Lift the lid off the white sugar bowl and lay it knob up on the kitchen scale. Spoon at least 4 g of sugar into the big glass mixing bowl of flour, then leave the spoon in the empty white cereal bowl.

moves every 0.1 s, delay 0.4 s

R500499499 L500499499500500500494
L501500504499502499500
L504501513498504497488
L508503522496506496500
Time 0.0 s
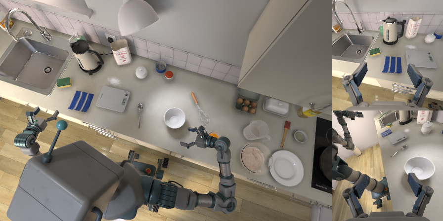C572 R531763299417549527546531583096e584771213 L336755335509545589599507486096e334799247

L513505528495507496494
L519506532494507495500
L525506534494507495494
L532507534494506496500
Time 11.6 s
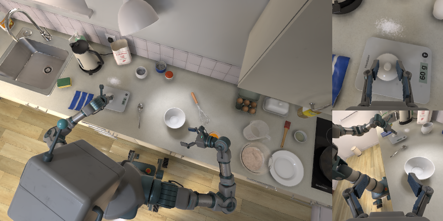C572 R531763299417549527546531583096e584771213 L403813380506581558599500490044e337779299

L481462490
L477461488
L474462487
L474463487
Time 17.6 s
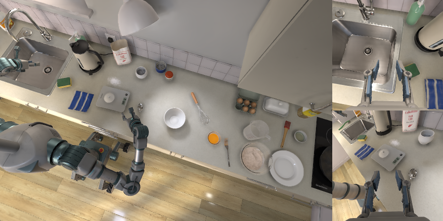C572 R445778336452559565587520546042e455783232 L284776424512581557598500480044e213757352

R508522494500515493500
R501524495501513493500
R497528496501510494500
R496531498501507496500
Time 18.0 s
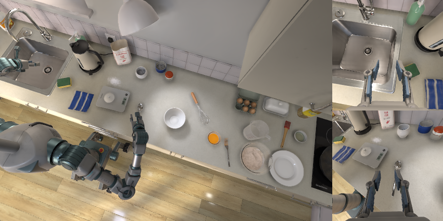C572 R456787335475561575597513522036e446788226 L284776424512582557598500480044e213757352

R496532502500504497500
R498529505
R499523505
R500518504
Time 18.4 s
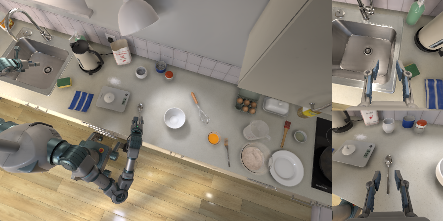C572 R458798333496562579600503503036e435794221 L284776424512581557598500480044e213757352

R500510502
hold
hold
hold
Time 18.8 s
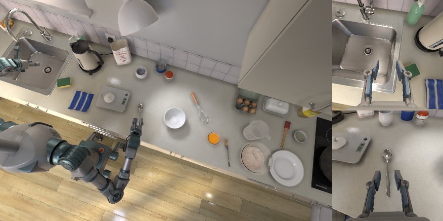C572 R457811335500562579600500500036e428799221 L284776424512582557598500480044e213757352

hold
R500498498
R499497498
hold
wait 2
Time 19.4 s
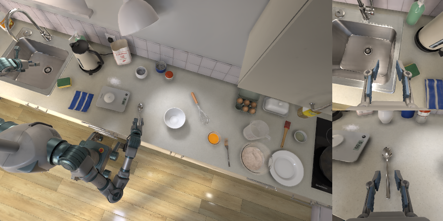C572 R457814336500562579600500500036e428799222 L284776424512582557598500480044e213757352

R501503500501500500497
R500508500501500499494
R500511500
R500512500
R500511500
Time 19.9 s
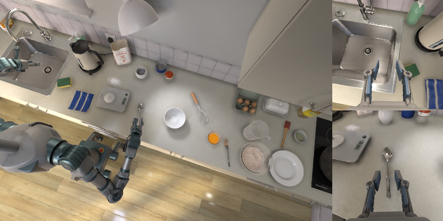C572 R457813335500562579600500500036e428799221 L284776424512582557598500480044e213757352

R500510500
R500507500
R500504499
R500501499
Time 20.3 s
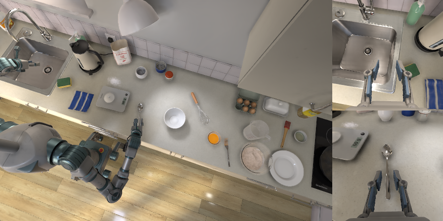C572 R457818336500561579600499500030e426800221 L284776424512581557598500480044e213757352

hold
R500499499
R500499499500500500470
hold
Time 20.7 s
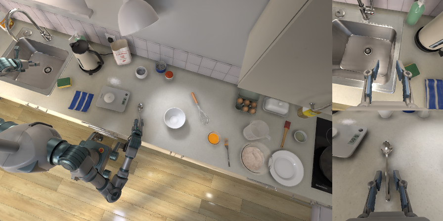C572 R457822336501561579600499500030e424801222 L284776424512582557598500480044e213757352

hold
hold
hold
hold
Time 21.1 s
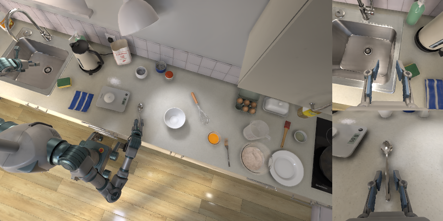C572 R457822336500561579600499500027e424801222 L284776424512581557598500480044e213757352

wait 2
R500492500
R500484502
R500475508
R500470515499499500500
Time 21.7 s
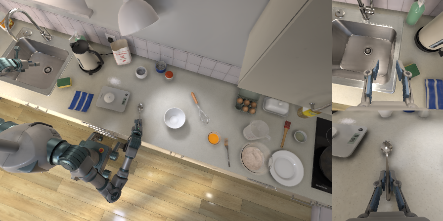C572 R457822336500561579600499500010e424801222 L284776424512582557598500480044e213757352

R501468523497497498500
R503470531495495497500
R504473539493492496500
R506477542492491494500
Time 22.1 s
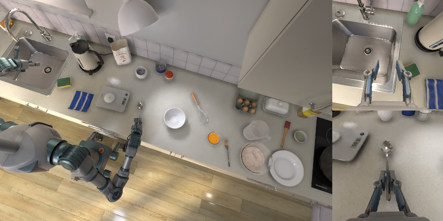C572 R457816338501561579600499500010e427801223 L284776424512581557598500480044e213757352

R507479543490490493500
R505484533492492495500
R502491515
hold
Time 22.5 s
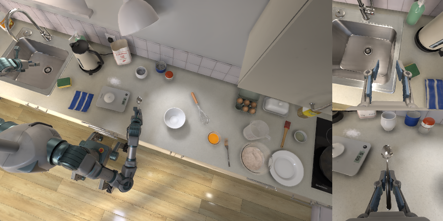C572 R458804352497567574600495508000e445797239 L284776424512581557598500480044e213757352

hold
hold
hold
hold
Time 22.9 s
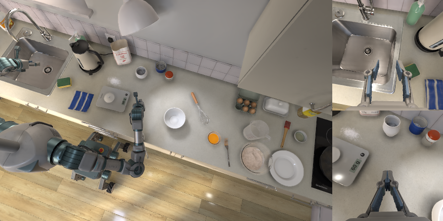C572 R460798366495575565598490519000e459788256 L284776424512582557598500480044e213757352

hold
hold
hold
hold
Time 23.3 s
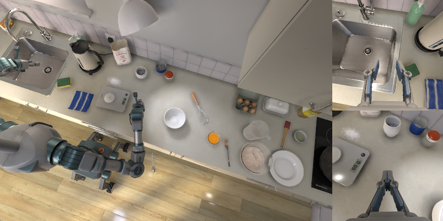C572 R460798365495575566598490519000e459788256 L284776424512581557598500480044e213757352

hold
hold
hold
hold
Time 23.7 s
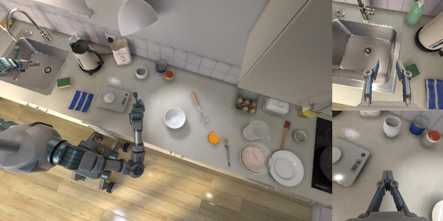C572 R460798365495575566598490519000e459788256 L284776424512581557598500480044e213757352

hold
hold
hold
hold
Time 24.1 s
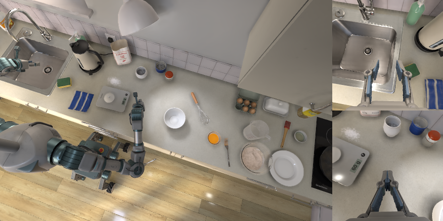C572 R460798365495575566598490519000e459788256 L284776424512581557598500480044e213757352

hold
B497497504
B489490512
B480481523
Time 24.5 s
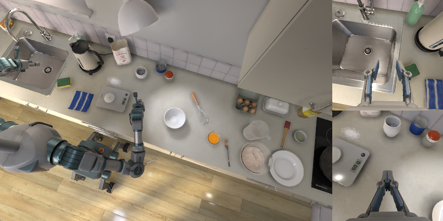C572 R460798365495575566598490519000e459788256 L284776424512582557598500480044e213757352

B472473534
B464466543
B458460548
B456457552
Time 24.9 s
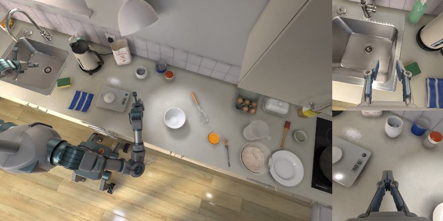C572 R458798366494575565597490521000e460788255 L281777420511582556598499482044e213757347

B456457554
B456459553
B459462549
B464466543
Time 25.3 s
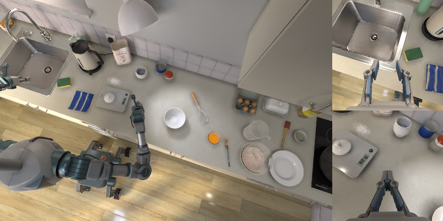C572 R457798361485575564593490534000e471788252 L274776390503581558600500495044e215757315

B471473534
B478480525
B489489514
hold
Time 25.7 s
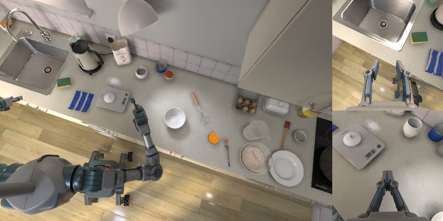C572 R455798355475575561587490548000e486788251 L270775357494581558599500511044e223757271

hold
hold
hold
hold
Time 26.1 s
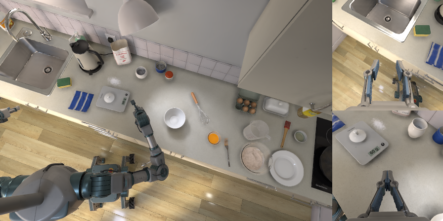C572 R455799353471575560584490554000e493788252 L270775343490581557599500517044e230757250

R503499498
hold
hold
hold
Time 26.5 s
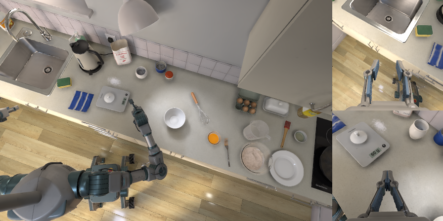C572 R453798354471575560584490554000e493788252 L268776343490582557599500517044e229756250

hold
R498499492499497500510
R496500486497493501509
R495501481495491501500
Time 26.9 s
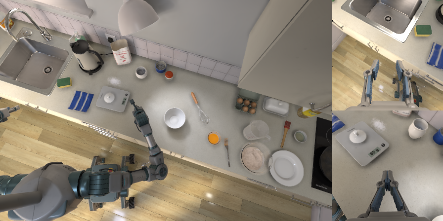C572 R454799354471575560584490554000e494788252 L269776344490582557599500517044e230757250

R493502478494489500500
R490504475493486499500
R488505475493484499506
R486506474493483498500
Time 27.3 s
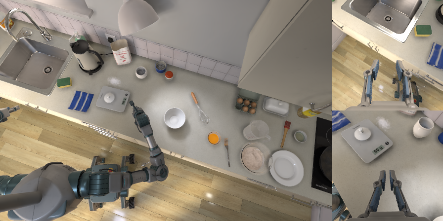C572 R453799350467576555580492559008e495787250 L269776343490582557599500517044e230757250

R486507475493484498509
R486508474492484498500
R487508473491484498503
R488507471491484499500e501497504
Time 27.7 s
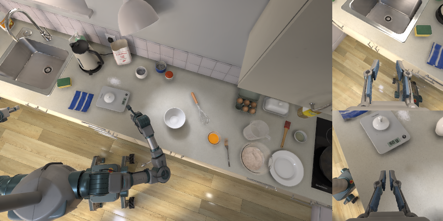C572 R449801340458582539566498575013e497784248 L269776343490582557599500517044e230757250

R489506470492484500503e500499502
R491505468491484500500
R492505466491484501504
R493506464491484502500
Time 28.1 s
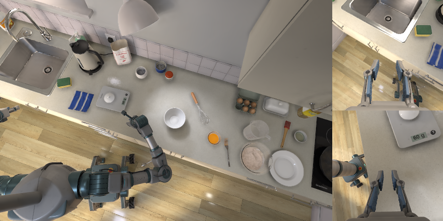C572 R443805329453586519546506589021e499780248 L269776343490582557599500517044e230757250

R494507463491485503503
R495508462491485503500
R496511460491485504503
R497517458493486504500e499503484
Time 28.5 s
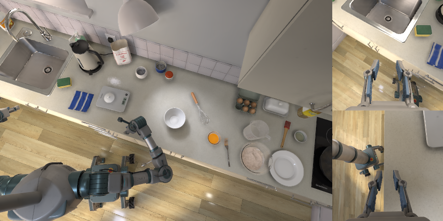C572 R439808315450587496523518596028e500779248 L269776343490582557599500517044e230757250

R497522459495487503504e498505481
R498528461497489501500e497505480
R498533463498491500503
R499538468501493498500
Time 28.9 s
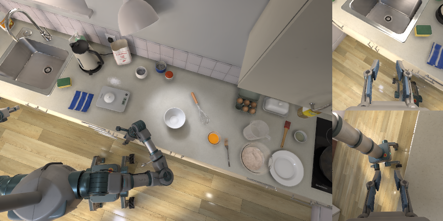C572 R437813298449582474500531595035e502778243 L269776343490582557599500517044e230757250

R501542472504495497500
R503544476507496495500
R504546480509496494500
R506547484510496493500e491508479
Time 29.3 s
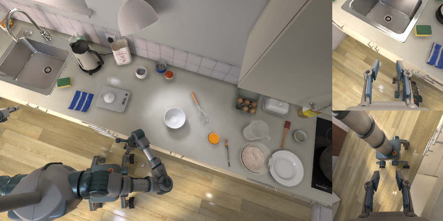C572 R436826282453580463485534593042e501780233 L269776343490581557599500517044e230757250

R507548487511495493503e489509480
R509549489512494493500e489509483
R511549492512494493500e489509485
R512549495511494494500e488511489
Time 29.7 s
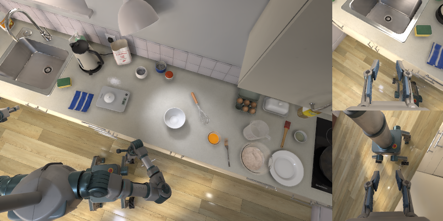C572 R437846272461587469481525595042e499781223 L269776343490581557599500517044e230757251

R514548498510494494500e487513493
R516548501509494495500e487515497
R517546504507495496500e487516502
R519545507505496496500e486518507
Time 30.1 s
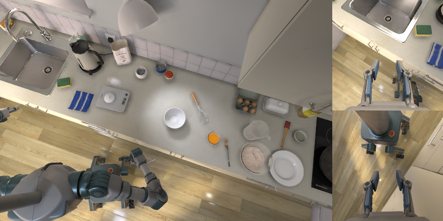C572 R441869268472594481474511596045e494785215 L269776343490582557599500517044e230757251

R520545509504497496500e485519512
R520545511504497496500e483521515
R519544511503497496500e481521517
R516540509502497495500e481520517
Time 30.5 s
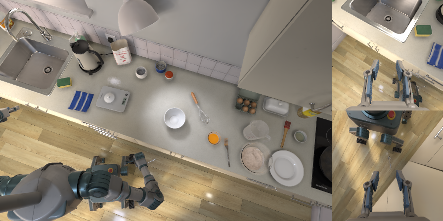C572 R448890269479597490467502594045e488792214 L269776343490582557599500517044e230757251

R514535507503496495500e482518517
R510529505503496495500
R506523503502496495500
R503512501
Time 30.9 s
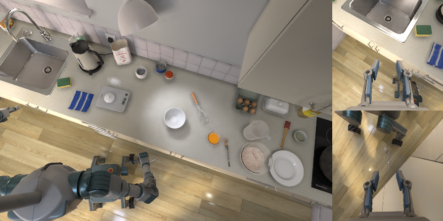C572 R456911273484599493462500593045e481801220 L269776343490582557599500517044e230757251

R501502500501499498500
hold
R500499499
hold
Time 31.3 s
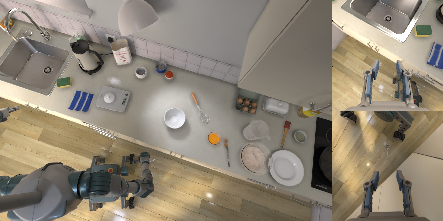C572 R459923275491600495457500590045e473807227 L269776343490581557599500517044e230757251

R500501499 L501500499
R500504499e503503503 L501503499e501506501
R501507499e507506505 L501507499e501511501
R501510500e507509505 L500510499e500514501
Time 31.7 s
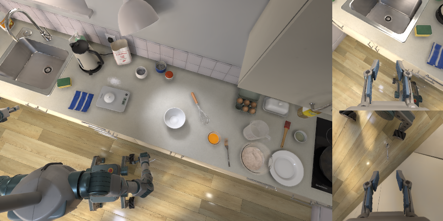C572 R459923275492600496456500590045e473808227 L269776343490581557599500517044e230757251

R500513500e506511505 L500512499e500515501
R500516499e505515505 L501516499e500518501
R500519499e504517505 L501520499e500521502
R501522499e503519507 L500522499e500522501
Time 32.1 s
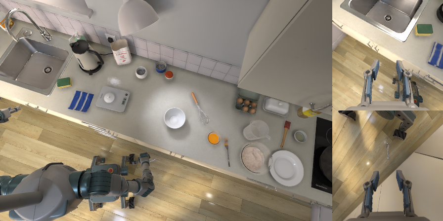C572 R460926275493600496456500590045e474809228 L269779343490582557599500517044e230759251

R501525499e500521508 L500524499e500522500
R500523499e500520506 L500523499e500521500
R499519499e502519504 L500520499e500521502
R500517499e503518503 L501518499e500520503
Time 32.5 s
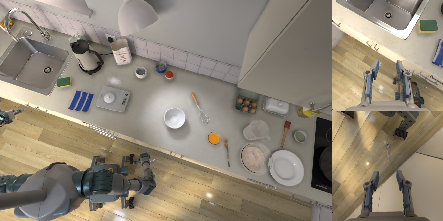C572 R459935275493600496456500590045e476815231 L269787343490582557599500517044e230767251

R501518499e502518503 L501518499e500519502
R501518500e502518503 L501517499499500500500e499519502
R500518499e502519503 L500518499e499520502
R500520499499500500500e501520504 L500520499e499521501
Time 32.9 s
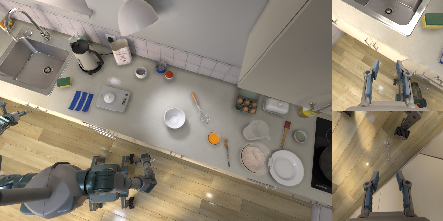C572 R459945275493600496456500590045e477824233 L269797344490582557599500517044e230776250

R500519499e502519504 L500519499e499520501
R500519499e502519503 L500519499e499520501
R500519499e502519503 L500518499e499520501
R500519499e502519503 L501519499e499521502
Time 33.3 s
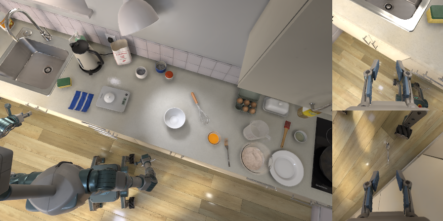C572 R460953274493600496456501590045e478832234 L269806344490582556599500517044e229784251

R500520499e502519503 L501520499e499520502
R501520499e502519503 L501520499e499520502
R501519499e502519503 L500519499e499520502
R500518499e502518503 L500518499e499519502
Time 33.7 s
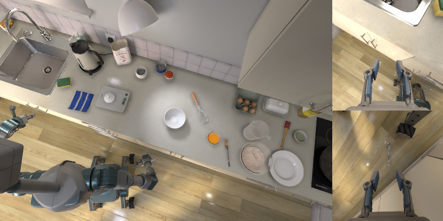C572 R460962274493600495456501590045e478840235 L269815343490582556598500517044e229792251

R500518499e502519503 L501519499e499519502
R500520499e501520504 L501520499e499519502
R500520500e501520504 L500519499e498518502
R500519499e502519503 L500519499e498518502
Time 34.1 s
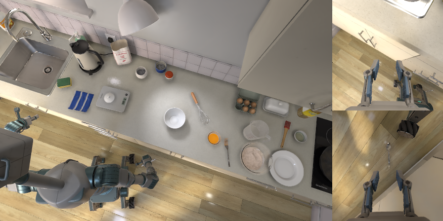C572 R460971274493600495456501590045e479849237 L269825344490582556598500517044e228801251

R500520499e501520504 L500520500e498518502
R500520499e501520504 L500519499e498518503
R500520499e501520504 L500520499e498518502
R500518499e502519504 L500519499e498517502
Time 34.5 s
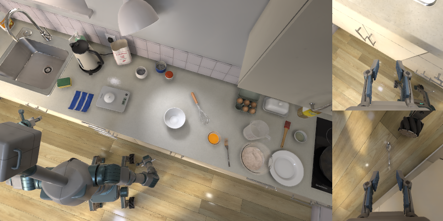C572 R460980274493600495456501590045e480857238 L269834343490582556598500517044e227808252

R500519500e501519504 L501519499e498515502
R500520500e500520504 L501519499e498514502
R500519500e501519504 L500518499e498513502
R500518500e502518504 L500517499e498511501
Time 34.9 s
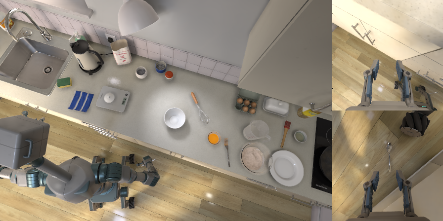C572 R460990273493600495456501590045e481865239 L269843344490582556598500518044e226815252

R500519500e501519504 L500518499e498509501
R500519500e501520504 L501519499500501501500e498505502
R500519500e501519504 L502518500e498496502
R500519500e501519504 L501517500e498489500
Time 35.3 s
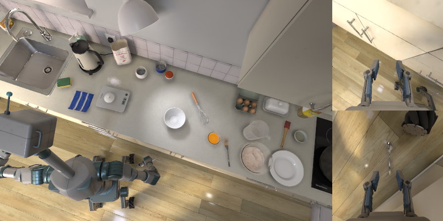C572 R460998273493600495456501590045e482874241 L269852344490582556598500518044e225821252

R500519500e501520504 L499518498e500487498
R500519501e501520504 L499519498e501489498
R500519501e501520505 L499518498e502494498
R500518502e501519505 L500517498e503498500
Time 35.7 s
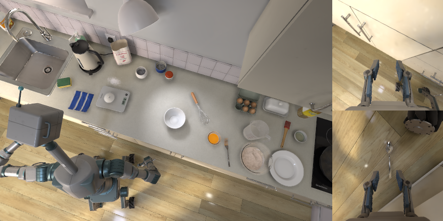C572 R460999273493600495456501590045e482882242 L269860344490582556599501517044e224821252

R500516502e502517504 L500514499e503500500
R500513502e504515503 L500511499501500500500e504502500
R500510502501500501500e503512503 L500508499e503504499
R500506502e501507503 L500504499e501505500
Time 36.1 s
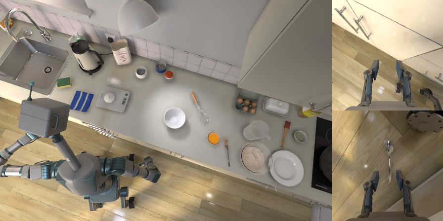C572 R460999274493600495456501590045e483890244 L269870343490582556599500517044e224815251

R500502503501500500500e500503503 L500500498501500500500e499505501
Re499502503 Le499505501
L499500499
hold
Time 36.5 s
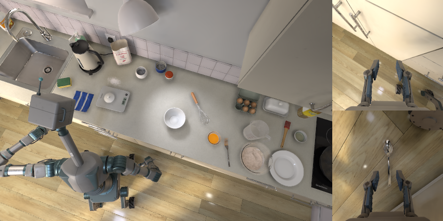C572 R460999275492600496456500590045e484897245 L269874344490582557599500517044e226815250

hold
hold
R506504502501500499497
R512509505502500497493
